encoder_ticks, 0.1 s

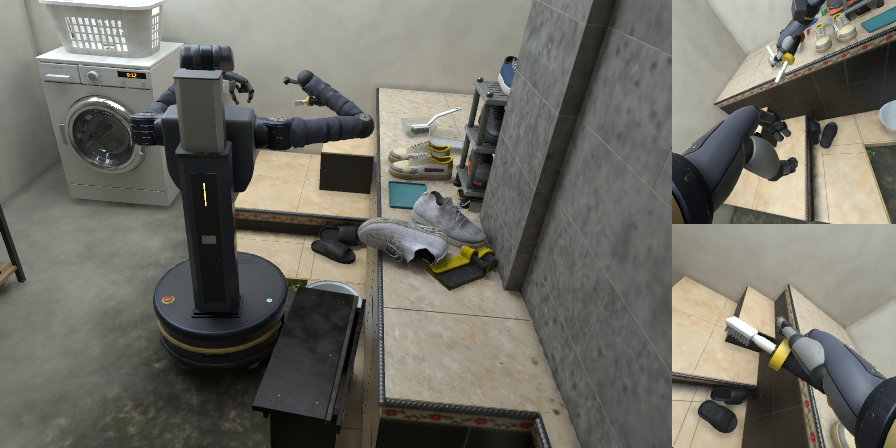R joints 83 73 -61 122 53 -94 65, 518 -377 833, 17 -12 -98, 89 -42 20, 0, tips 65 96 79, 22 51 88, 5 47 83, -12 44 78, -29 46 70. L joints 77 10 -42 80 84 -88 -11, 543 -54 856, -10 -18 -98, -26 95 -14, 34, tips 15 -22 124, 24 -71 126, 7 -71 125, -10 -40 66, -21 -39 60. Torso joints 398. Base. Camera -1596 -288 1564, 85 -8 -53, -6 -100 6
2995,2874,1351,3432,2649,977,2783,0,65,96,79,22,51,88,5,47,83,-12,44,78,-29,46,70,2920,2164,1567,2956,3006,1045,1924,34,15,-22,124,24,-71,126,7,-71,125,-10,-40,66,-21,-39,60,398,0,0,2048

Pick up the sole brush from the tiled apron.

2995,2875,1352,3434,2651,976,2783,0,64,95,80,22,49,84,5,46,77,-12,44,73,-29,46,69,2921,2164,1567,2959,3005,1045,1925,34,15,-23,124,23,-71,126,7,-71,125,-10,-40,66,-21,-39,60,398,-7,0,2040
